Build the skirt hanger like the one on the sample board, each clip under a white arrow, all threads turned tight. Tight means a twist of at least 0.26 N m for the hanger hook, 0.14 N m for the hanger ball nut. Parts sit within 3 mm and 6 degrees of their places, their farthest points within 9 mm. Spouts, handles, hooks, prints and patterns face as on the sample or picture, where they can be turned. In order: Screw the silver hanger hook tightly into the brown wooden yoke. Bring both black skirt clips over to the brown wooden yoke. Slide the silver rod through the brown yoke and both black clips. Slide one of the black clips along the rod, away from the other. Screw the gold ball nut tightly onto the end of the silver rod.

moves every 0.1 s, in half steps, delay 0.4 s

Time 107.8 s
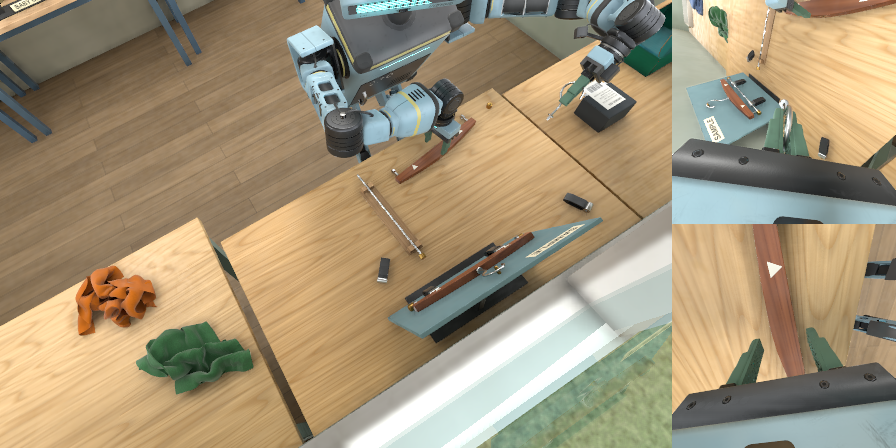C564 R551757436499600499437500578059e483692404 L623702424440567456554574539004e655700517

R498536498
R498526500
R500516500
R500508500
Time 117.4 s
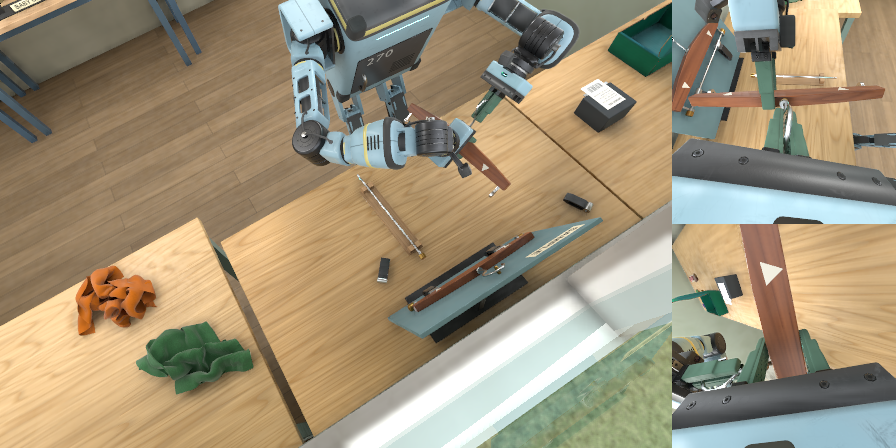C564 R562714402554574540440567456041e464699404 L567700415441567455457521588004e635710491

hold
hold
hold
L498502498485514490500
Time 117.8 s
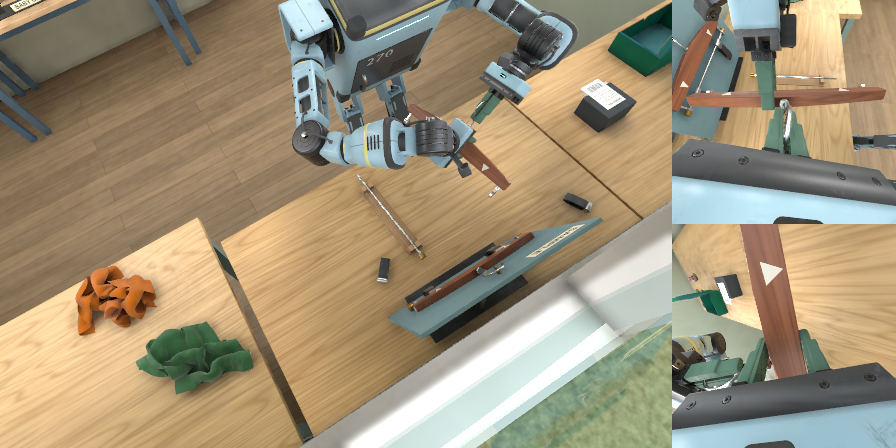C564 R562714402554574540440567456041e464699404 L566701415441567455457520588004e635710491

L498502498471532478500
L498502500454550465500
L498500500441564457500
L498500500436572452500
L500500498434572450500
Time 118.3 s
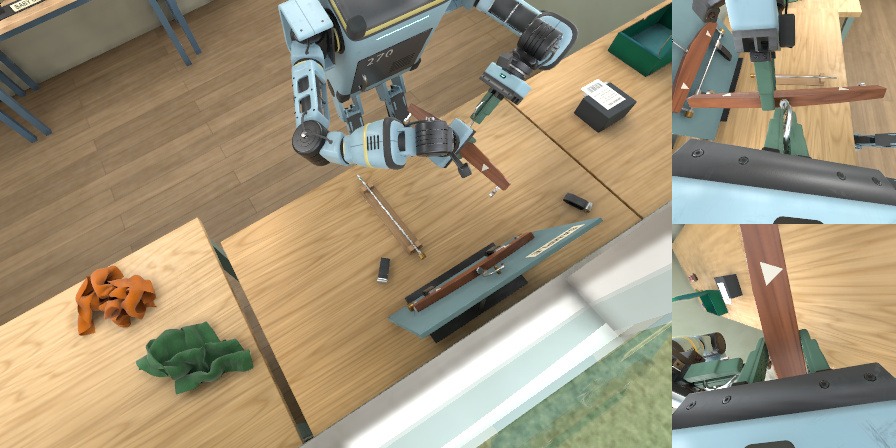C564 R562714402554574540440567456041e464699404 L566701415441567455464528589004e635710491

L498502500434572450500
L498502500434572450500
L500502500434572450500
L500502498434572450500
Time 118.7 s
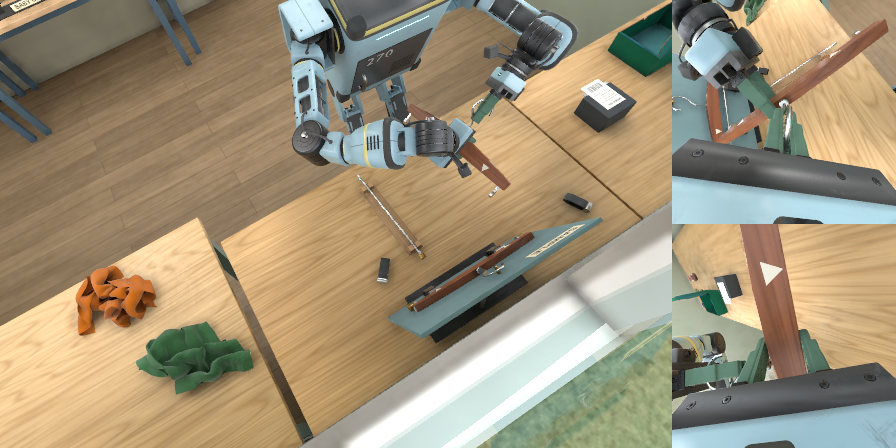C564 R562714402554574540440567456041e464699404 L566701415441567455519566573004e635710491

L500502498434572450500
L500502500434572450500
L500502500434572450500
L500502498434570450500
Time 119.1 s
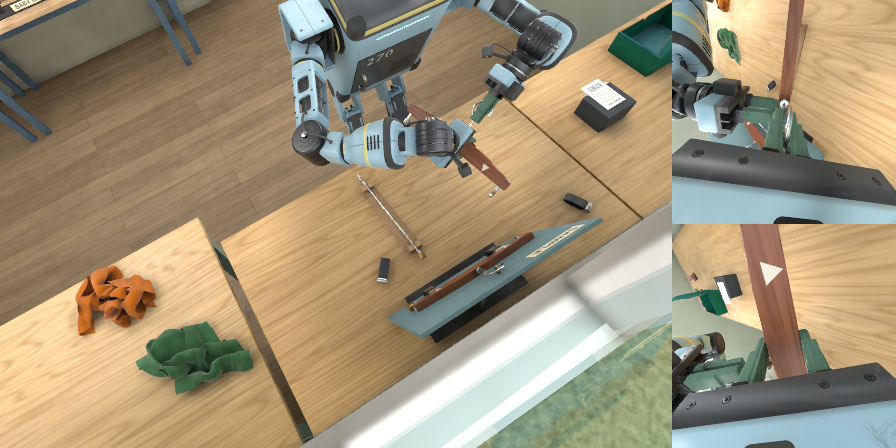C564 R562714402554574539440567455041e464699404 L566701415441567455569571513004e635710491

L500502498434570450500
L500502498434572450500
L500502498434572450500
L500502498434570450500
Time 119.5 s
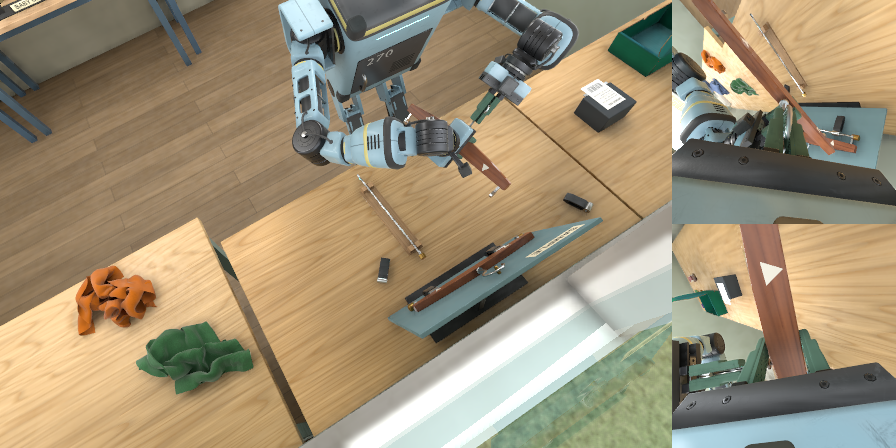C564 R562714402554575539440566456041e464699404 L566701415440566455577532445004e635710491

L500502498434570450500
L500502498434570450500
L500502498434570450500
L500502498434572450500
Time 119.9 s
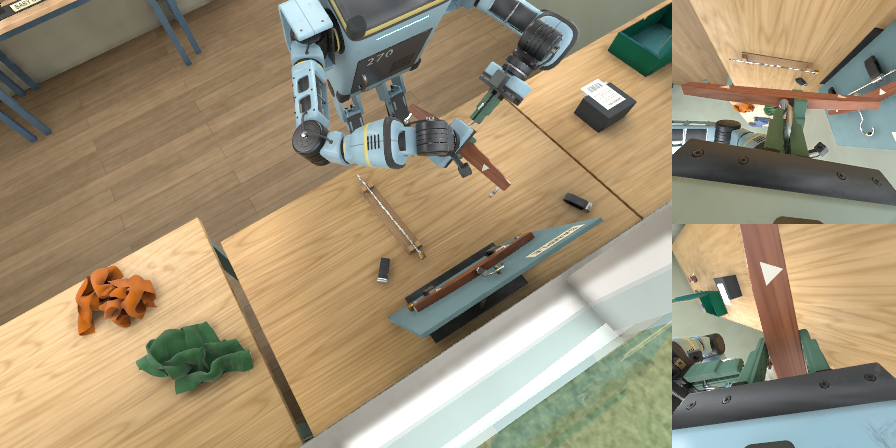C564 R562714402554575539440566456041e464699404 L566701415440566455538474411004e635710491

L500502498434572450500
L500502498434570450500
L500502498434570452500
L500500498434572452500
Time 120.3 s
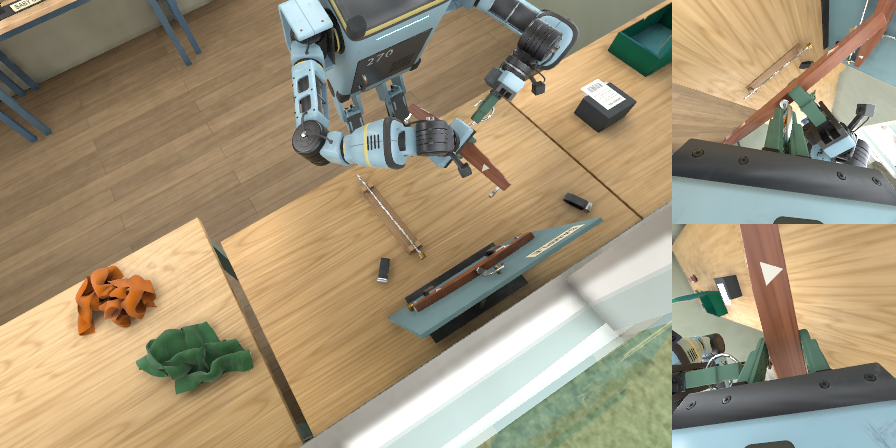C564 R562714402554575539440567456041e464699404 L566701415440566455476432431004e635709491

L500500498432572450500e504494501
L498500498434570452500
L498500498447556462500
L498500498462540472500
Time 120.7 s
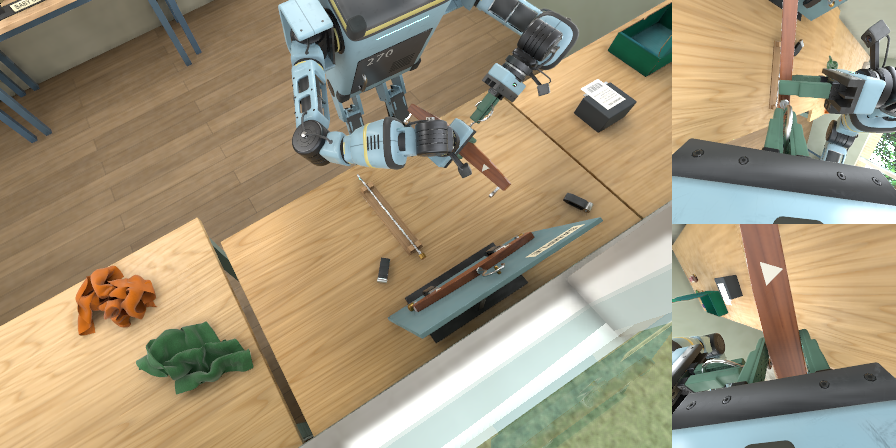C564 R562714402554575539440567456041e464699404 L566701415440567456429430492004e635709491

L498500498478522485500
hold
hold
hold
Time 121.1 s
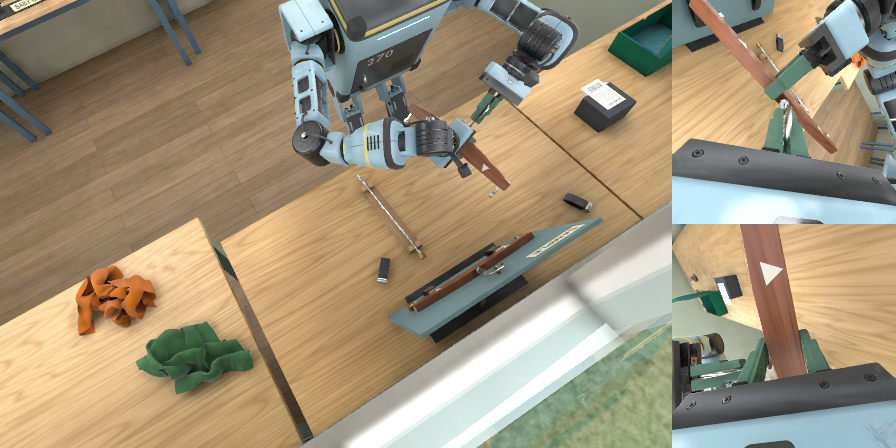C564 R562714402554574539440567456041e464699404 L566701415440567456422464551004e636709491

L498500498500498500540
L498500498500498500540
L500500498500500500540
L500500500500500502540
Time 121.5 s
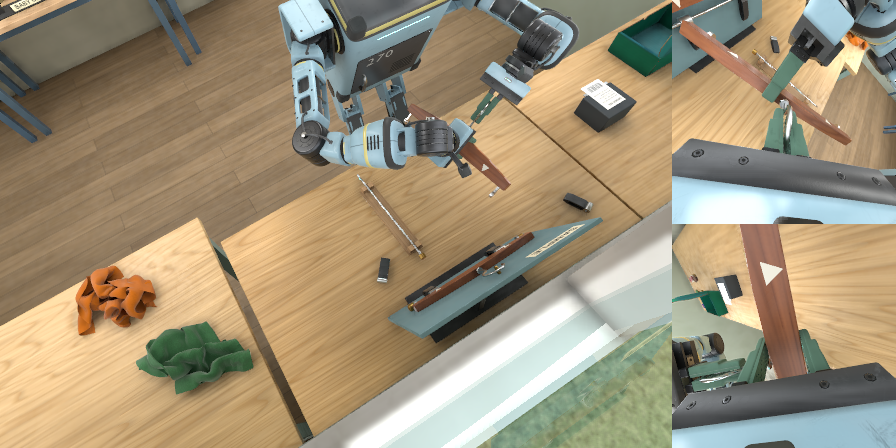C564 R562714402554574539440567456041e464699404 L566701415440567455424471558004e636709491

L500500500500500502528
hold
hold
hold
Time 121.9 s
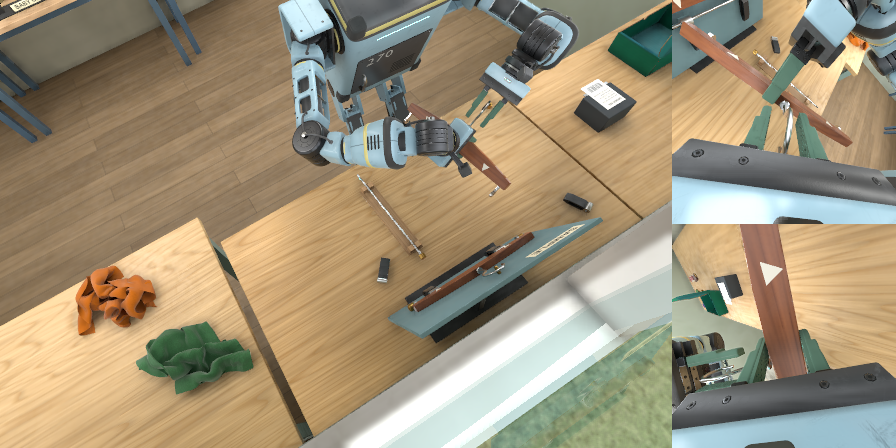C564 R562714402554574540440567456041e464699404 L566701414441567455424471558049e636709491

L500500502507492505500
L500498502518478513500
L502498500535462525500
L502498500549444537500
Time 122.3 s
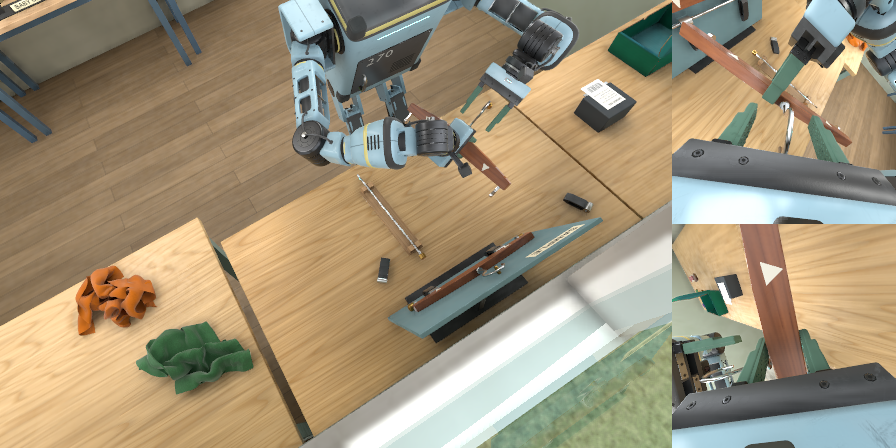C564 R562714402554574540440567456041e464699404 L566701414440566455424471558069e636709491

L500500500558434545500
L500500502562430547500
L500500502564430548500e502496502
L500500500564430548500
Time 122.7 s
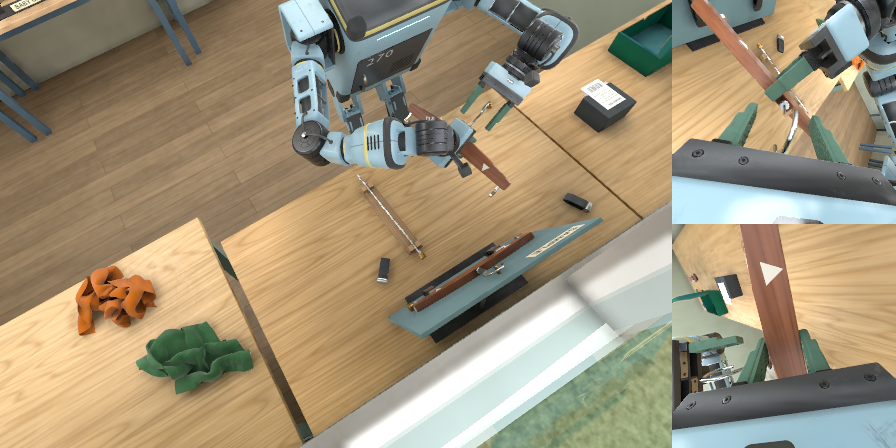C564 R562714402554574540440567456041e464699404 L566701414440567455420446527069e636709491

L500500500562430547500
L500502500562430547500
L500498500564430548500
L500498500564430548500
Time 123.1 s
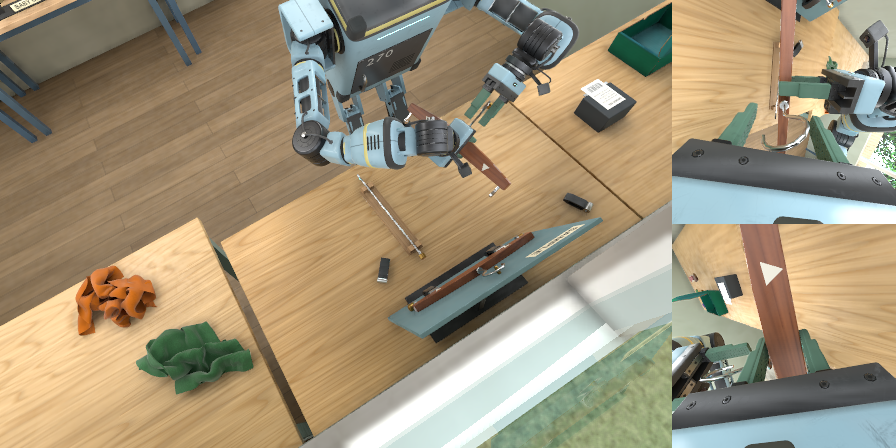C564 R562714402554574540440567456041e464699404 L566700415440566455447425460069e636709492

L500500500562430547500e504496503
L500502500562430547500
L500500500564430548500
L500498500564430548500
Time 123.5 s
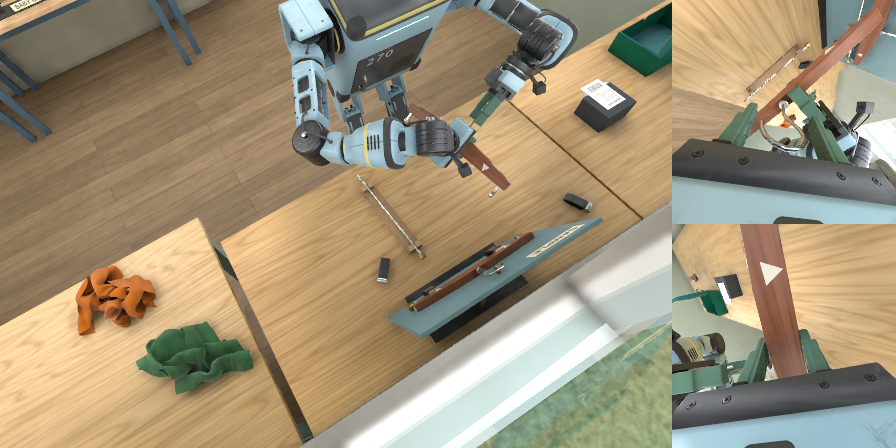C564 R562714402554574540440567456041e464699404 L566700415440566455505447415069e636709491

L500500500562430547500
L500500500562430547500
L500500502562430547500
L500500500562430547500
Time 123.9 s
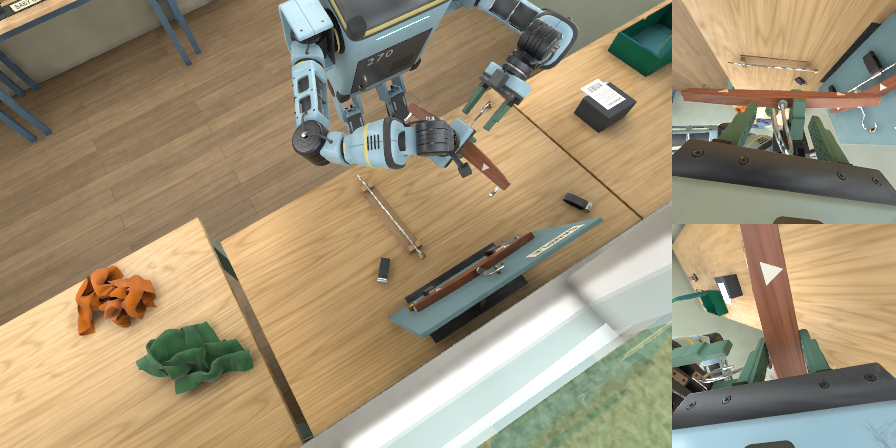C564 R562714402554574540440567456041e464699404 L566701415441567455560499420069e636709491

L500500500562430547500e504496503
L500500500564430548500
L500500500564430548500
L500500500564430550500
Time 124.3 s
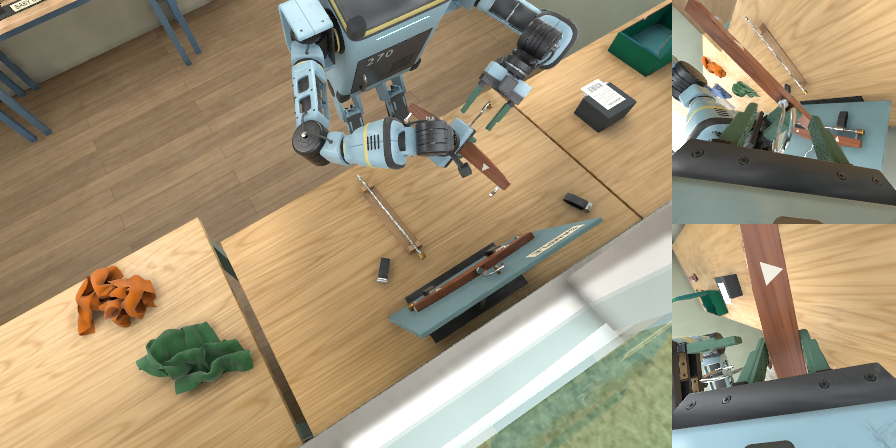C564 R562714402554574540440567456041e464699404 L566701415441567454581551470069e635710491

L500500500562430547500
L500500500562430547500
L500500500562430547500
L500500500564430548500
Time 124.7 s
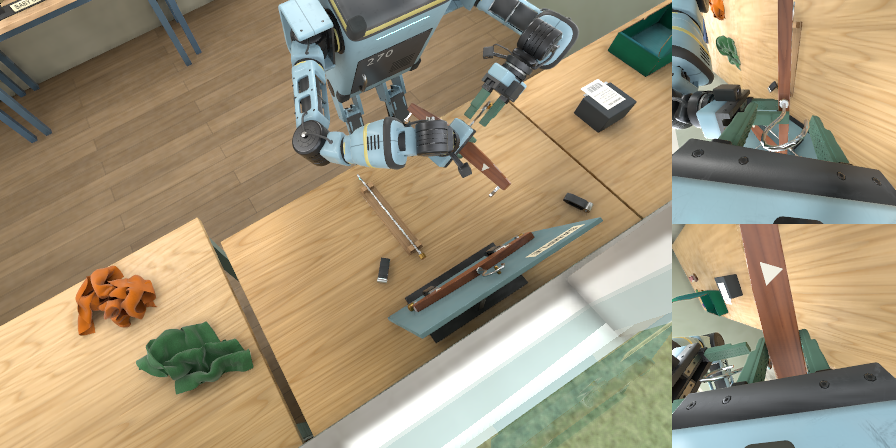C564 R562714402554574540440567456041e464699404 L566701415441567455555574538069e635709491

L500500500562430547500e502496502
L500500500562430547500
L500498502555438542500
L500500502544452533500
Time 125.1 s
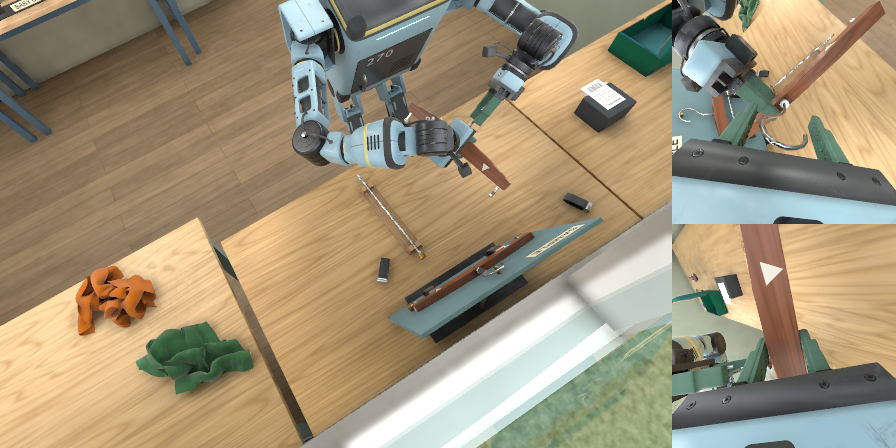C564 R562714402554574540440567456041e464699404 L566701415441567455498554584069e635710491

L500500500527470520500
L500500500511486510500
L500500500
L500500500500500500500
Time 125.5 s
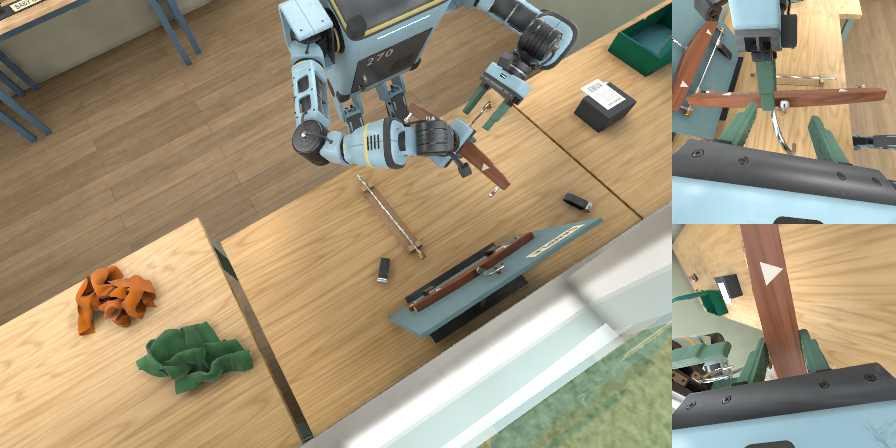C564 R562714402554574540440567456041e464699404 L566701415441567455449511585069e635710491

L500500500500500498460
L500500500500500500460
L500500500500500500460
L500500500500500500460
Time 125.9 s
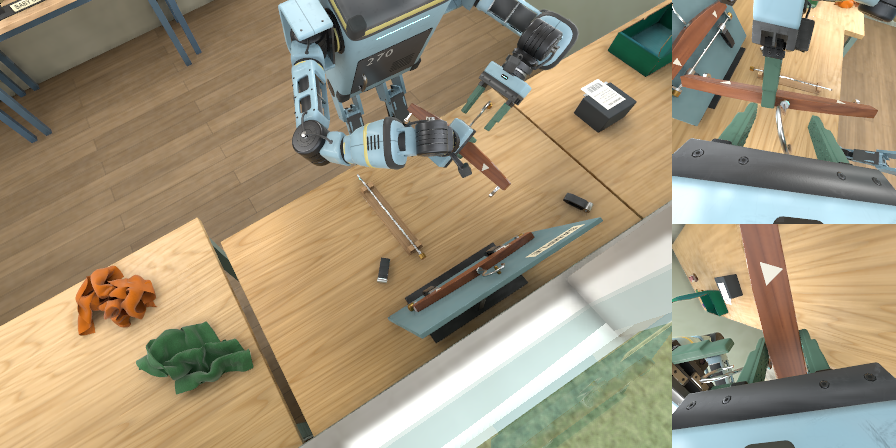C564 R562714402554574540440567456041e464699404 L566701415440566455443505582069e635710491

L500500500500500500466
hold
hold
hold
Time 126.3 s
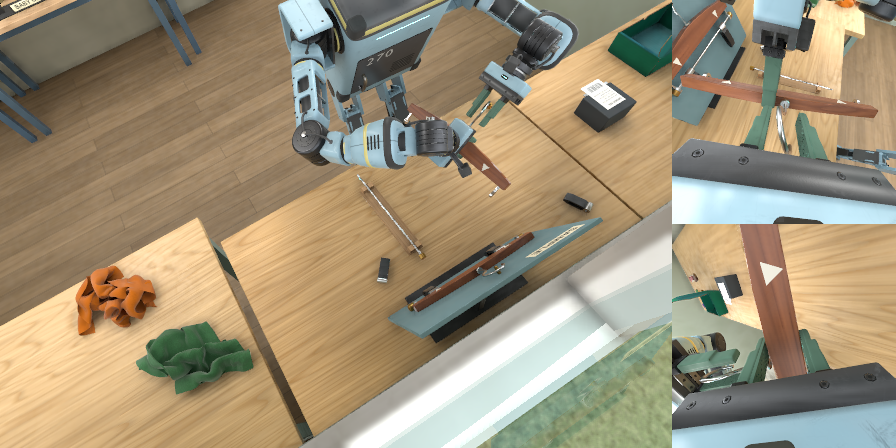C564 R562714402554574540440567456041e464699404 L566701415441567455443505582019e635710491

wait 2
L500500500487514490500
L500500500473530480500
L500500500456548467500
L500500500443562458500
